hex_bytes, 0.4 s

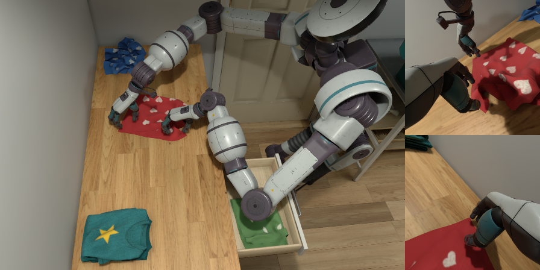R -288 1171 978, 0 100 1, -86 0 -51, 52, tips 21 22 153, 30 94 155, 6 95 154. L -55 1164 934, -16 99 -1, 99 16 6, 53, tips 21 -22 154, 30 -95 155, 5 -95 155. Base. Camera 2019, 4 79 61, 100 -5 0

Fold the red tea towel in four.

7A27B38CF7F48065E49168008008008008008008008008008048238D38827F485A8EC800800800800800800800800800800800800
